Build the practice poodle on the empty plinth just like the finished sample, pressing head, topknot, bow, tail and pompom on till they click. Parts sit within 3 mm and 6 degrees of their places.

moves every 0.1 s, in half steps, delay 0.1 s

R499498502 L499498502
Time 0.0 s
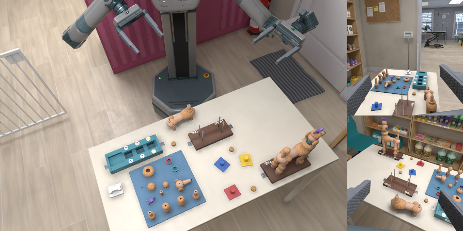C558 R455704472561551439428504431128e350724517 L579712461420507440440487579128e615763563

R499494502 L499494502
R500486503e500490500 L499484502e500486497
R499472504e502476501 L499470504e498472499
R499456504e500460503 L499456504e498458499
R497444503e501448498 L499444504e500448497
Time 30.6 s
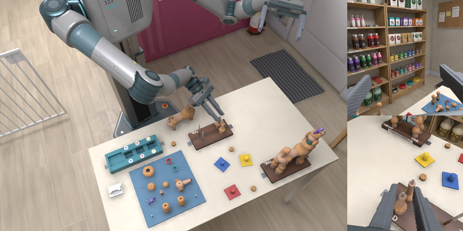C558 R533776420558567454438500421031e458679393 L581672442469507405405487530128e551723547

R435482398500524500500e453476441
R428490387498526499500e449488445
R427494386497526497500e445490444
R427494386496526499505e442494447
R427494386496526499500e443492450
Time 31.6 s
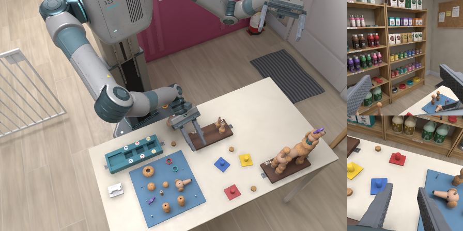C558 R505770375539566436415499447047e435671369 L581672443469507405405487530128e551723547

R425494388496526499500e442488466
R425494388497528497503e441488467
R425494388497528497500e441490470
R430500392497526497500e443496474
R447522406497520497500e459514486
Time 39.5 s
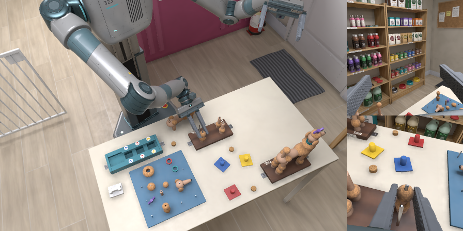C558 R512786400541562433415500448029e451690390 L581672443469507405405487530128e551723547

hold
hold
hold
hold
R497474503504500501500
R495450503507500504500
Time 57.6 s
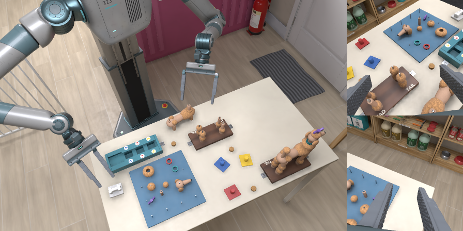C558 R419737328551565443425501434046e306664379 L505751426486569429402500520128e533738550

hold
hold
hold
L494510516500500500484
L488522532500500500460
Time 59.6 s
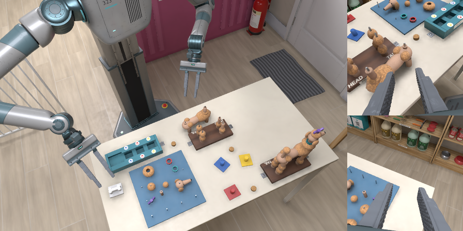C558 R419737328551565443425501434046e306664379 L497773450486569429402500519040e520731581

L524498497499496502500
L552498492497494500500
L581498486497490500500
L594498483498488499500
L584498486500488500500
L562498490500490500500
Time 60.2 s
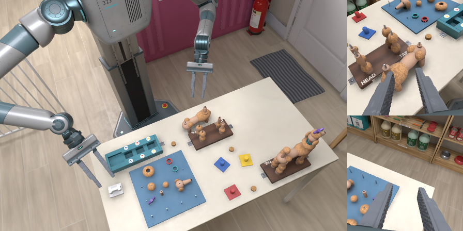C558 R419737328551565443425501434046e306664379 L509773447490568428401500514040e525729581

L534498495
hold
hold
L500500503
L500500503
hold
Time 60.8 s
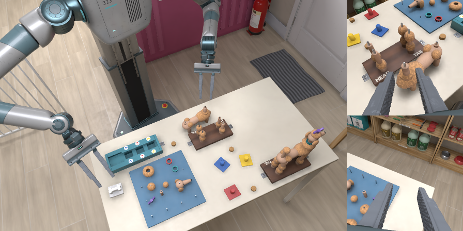C558 R419737328551565443425500434046e306664379 L517773446493568427400500509040e528728580

hold
L498510493
L497522482
L496534470
L496538465e490528462
L496538462e490530460
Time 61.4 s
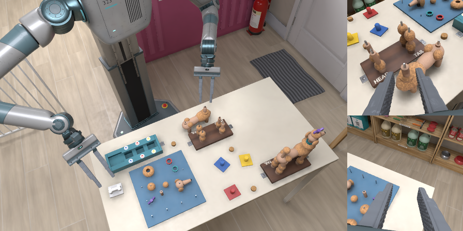C558 R419737328551565443425500434046e306664379 L516778442493568427400500509040e526731577

L497536463e490528462
L496528470e491522468
L497520479
hold
hold
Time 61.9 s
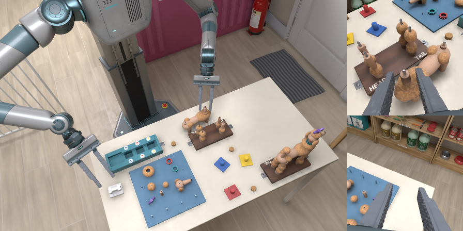C558 R419737328551565443425501434046e306664379 L516784435493568427400500509040e524736570

hold
L500500503500500500460
hold
hold
hold
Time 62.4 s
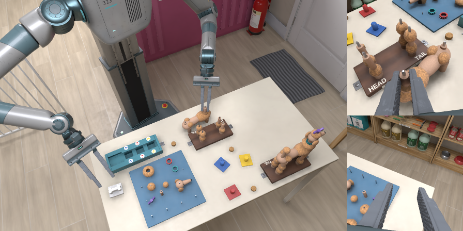C558 R419737328551565443425501434046e306664379 L516785435493568427400500509017e524736569

hold
hold
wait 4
L500478503
L500454503
L500424500
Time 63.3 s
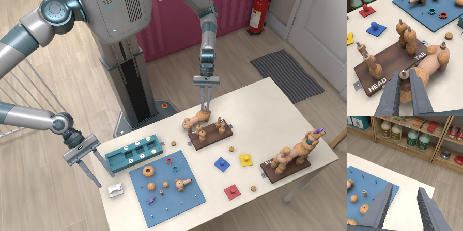C558 R419737328551565443425501434046e306664379 L516783435493569428400500509017e524736569

L499404502
L496392505497504500500
L493388508497508500500
L485384514499514502500e566460488
L483384514499520502500e577450485
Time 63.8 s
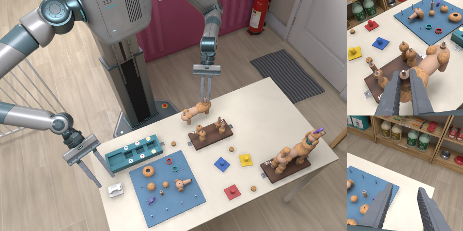C558 R419737328551565443425501434046e306664379 L515765435492568428401500511017e530733568

L498408499499520502500e577450472
L518440479499518502500
L529472470499512502500
L528492474
L516500485
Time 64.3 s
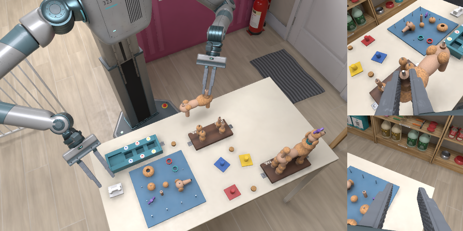C558 R419737328551565443425500434046e306664379 L517748433482568429403500524017e545724562

hold
L499498502498500499500
hold
L500498503
hold
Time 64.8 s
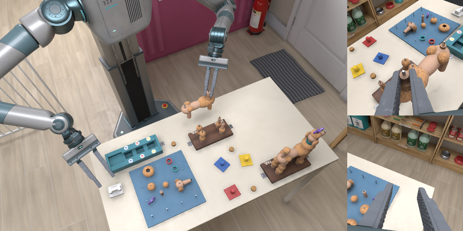C558 R419737328551564443425500434046e306664379 L518748431482568429403500525017e545724560

L508498494
L521498481499502502500
L537500463
L558500445
L565502437
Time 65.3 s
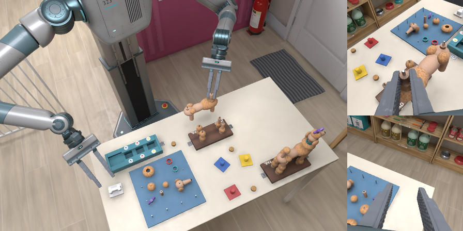C558 R419737328551565443425500434046e306664379 L522748427481568429403500526017e547723557

L564502439500500500500
L549506453
L532512472
L516518488
L505522497
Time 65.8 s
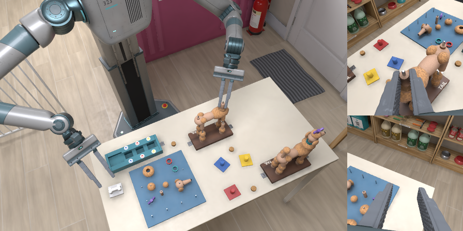C558 R419737328551565443425500434046e306664379 L534751416481568430403500526017e550723547

L503524500
L500524503
L500522503500502500500
L500522503
L500520503
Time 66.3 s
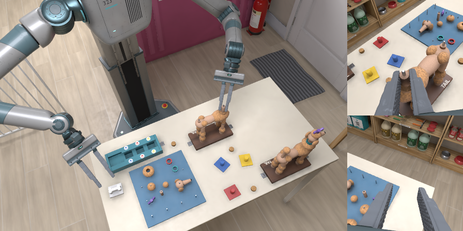C558 R419737328551565443425501434046e306664379 L534756415481568429404500526017e549725547

L497518503
L497512503
hold
L500502503
hold
hold
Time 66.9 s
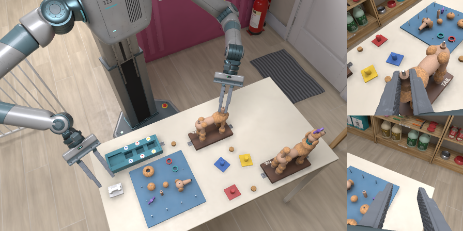C558 R419737328551565443425501434046e306664379 L534759416480568430404500527017e548726547

L500498503
hold
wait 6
L500498503500500500515
hold
hold
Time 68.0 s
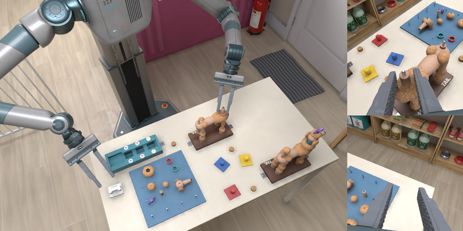C558 R419737328551565443425501434046e306664379 L534759416481568430404500527032e548726547

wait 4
R500496503
Re499510502 L499496502e504508495
Re496516502 Le507516495
Re495522503 Le511522494
Re495524503 Le512526492
Re493528505 Le514528491
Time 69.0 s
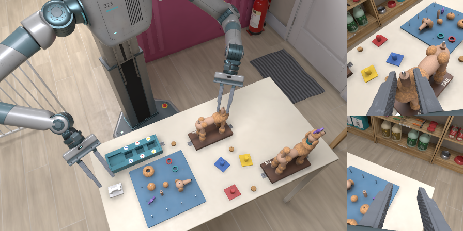C558 R419737328551565443425501434046e305666379 L534759415481568430404500527032e549728547

Re493530505 Le516532490
Re493532505 Le518534489
Re493534505 Le518536489
R500496503e493536505 L500498503e516536488
Re495536503 Le517534486
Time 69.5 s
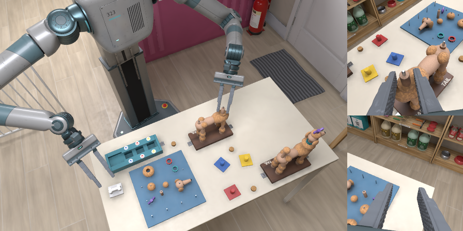C558 R419737328551565443425500434046e303672380 L534759416481568430404500527032e552734545

Re495534503 Le516532488
Re496532502 Le515528486
Re499528502 Le512524489
R500500503e499524502 L500500503e509520489
Re500518500 Le507514492
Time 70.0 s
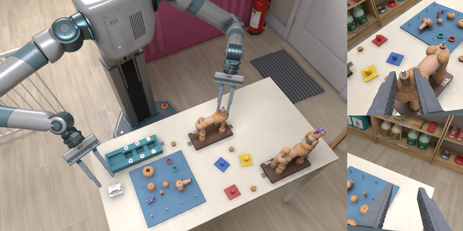C558 R419737328551565443425501434046e302679381 L534759416481568430404500527032e555741543

hold
hold
hold
hold
R518498492498504499503 L504484517
R540498482498510499508 L508468533
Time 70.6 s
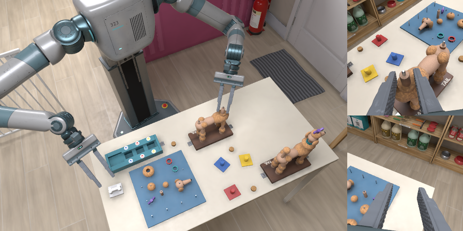C558 R419737328551564443425500434046e302681382 L534759416481568430404500527032e556743542

R572506475500518500500 L516448551
R591516481499524502514 L523436565
R589538511499528502500 L539430577
R573556547499530502505e624576436 L553430583
R555570574500530500500e620582453 L563430586
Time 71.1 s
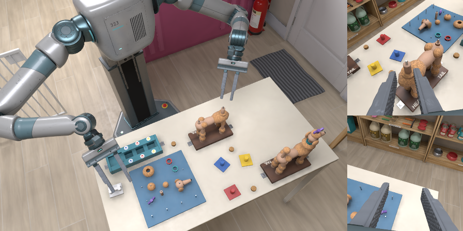C558 R434742326541565436416500446065e319691369 L540747428481568430404500526032e561733552

R544572583500528500504e615584465 L564434585
R532560570500522500500e595574479 L553446567
R521548555500516500500e578530477 L536462547
R514536542500512500500e570472465 L525474532
R510532535500510500500e578432456 L519480527
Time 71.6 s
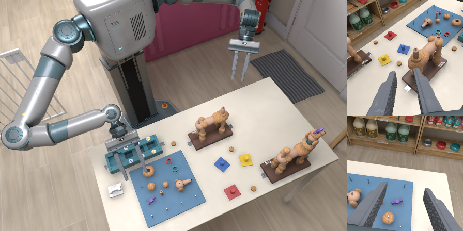C558 R442754339530565430408500460069e341706362 L551736442481568429404500527032e564715571

R507528535500508500504e581424459 L520480526
R505536546502510501500e601432463 L517482526
R504548562502512501500e627450470 L519482524
R501560578500516503500e642484477 L513484519
R496568590500516503500e641516490 L508490512
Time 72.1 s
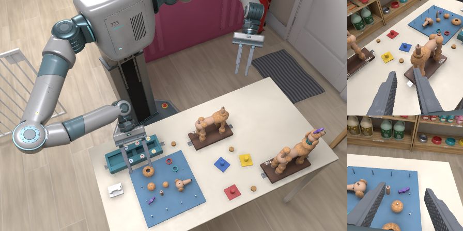C558 R445764351525564427405500468073e360693353 L556732448481568430404500527032e564707577

R490572600502514501505e635544506
R486574604500514500500e623568517
R485576593500512500500e610574526
R490582560500510500500e592554525
R496580526e571528519
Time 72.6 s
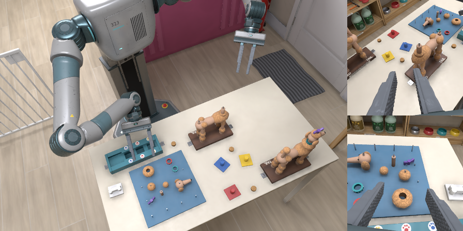C558 R443780371517564425402500478078e389703354 L557731449480568430404500527032e564705578

R499566502e547506509
R498544493e527498505
R498522493
hold
hold
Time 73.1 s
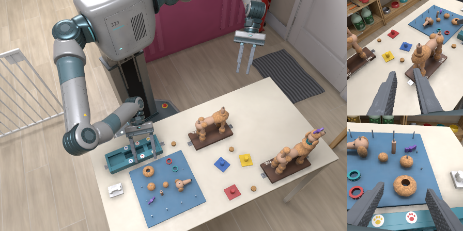C558 R443791371515564425402500480078e399706357 L556731449480568430404500527032e564706578

hold
hold
hold
L494496500
hold
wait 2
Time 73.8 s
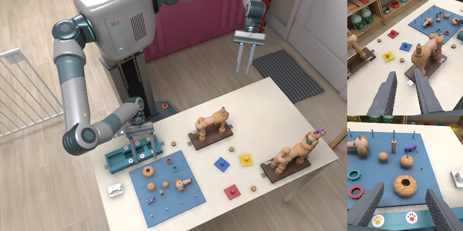C558 R443791371515564425402500480078e399706357 L556731449480568430404500527032e564706578

R498510490e504492498
R500522479e510486498
R502532467e508484497
R504536461e511482496
R505536457e513482498
R506534460e514484499
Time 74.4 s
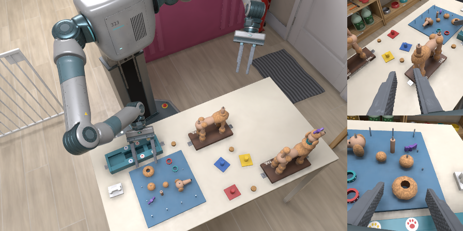C558 R444796367515564425402500480078e400704357 L556731449480568430404500527032e564705578

R503528469e511488499
R503520479e508492499
R501510487
hold
hold
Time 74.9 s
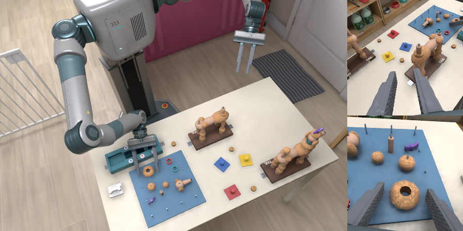C558 R446802360515564425402500480078e403702357 L556731449480568430404500527032e564705578

hold
R497498500500500500460
R497498500500500500460
R497498500500500500460
R497498500500500500460
R497498500500500500490
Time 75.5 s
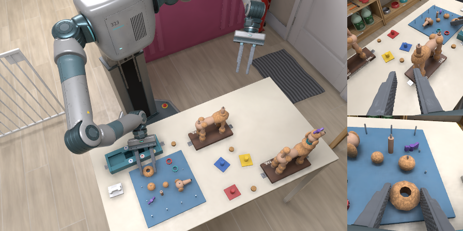C558 R446802360515564425402500480053e403702357 L556731449480568430404500527032e564705578

R497498500500500500490
R497500500500500500490
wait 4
R499476502e482492493
R499452502e464486487
R497422500e445480484
R497406500e445466481
R499396502e462450483
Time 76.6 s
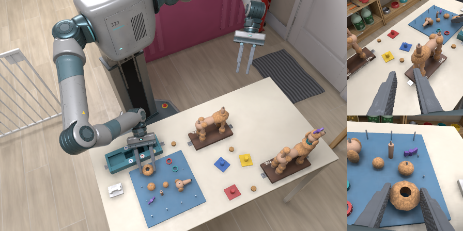C558 R446795360515565425402499480053e398700355 L556731448480568430404500527032e564706578

R505392504500498500500e481436486
R518394510500494500500e501430490
R533400520500490500500e518432494
R555410534498484499500e538440499
R576420547498478499500e560448507
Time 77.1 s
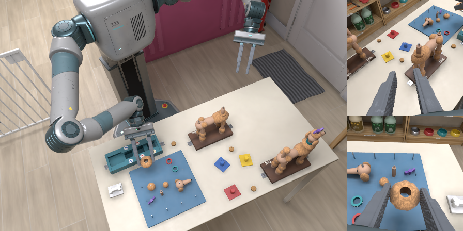C558 R448773362517565426403500477053e393687352 L556731449480568430404500527032e564706578

R593434557500474500500e576460516
R604448564500470500500e585464521
R610458569500468500500e588466524
R610462569500468500500e583470524
R611462570501468498500e580466530
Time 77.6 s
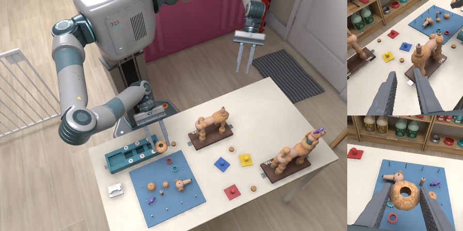C558 R468759374531565430409499459053e409677355 L556731449480568430404500527032e564705578

R610462569501468498500e572468530
R610462569500466497500e569466531 Le501504496
R608462570500466500500e563464531
R608460570500466500500e562464535
R607462572500468500500e559468535
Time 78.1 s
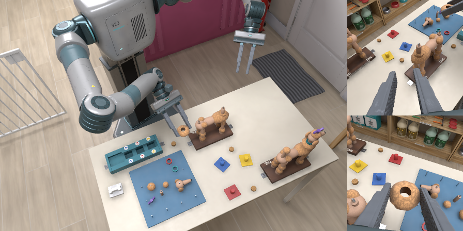C558 R493752388547565440421499438053e426670362 L556731449480568430404500527032e564705578

R607462572501468498500e555468537
R608460570501468498500e551468536
R608462570501466498500e546470535
R607466572501466498500e547476538
R600480568500468497500e543488532
